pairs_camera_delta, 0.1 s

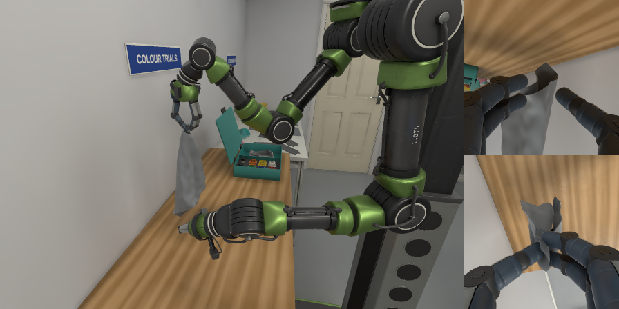R -148 -88 788, 1 92 38, 94 13 -32, 0, tips 0 -5 141, 12 8 144, -12 7 144. L -102 206 712, -32 24 92, -92 15 -36, 29, tips 0 24 145, 12 -23 147, -12 -23 146. Base. Camera 1494, 0 -92 -38

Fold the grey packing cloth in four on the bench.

R: position x=+0 y=-1 z=+4 rotation rx=+0.2 ry=+0.8 rz=+0.8 thumb thumb_x=+0 thumb_y=+12 thumb_z=-6 index index_x=+0 index_y=-10 index_z=-4 middle middle_x=+0 middle_y=-9 middle_z=-5 | L: position x=+1 y=-2 z=+4 rotation rx=+0.0 ry=-0.4 rz=-0.3 grip=+1 thumb thumb_x=+0 thumb_y=+0 thumb_z=+0 index index_x=+0 index_y=+0 index_z=+0 middle middle_x=+0 middle_y=-1 middle_z=+0 | base forward=+0 left=+0 turn_left=+0.0
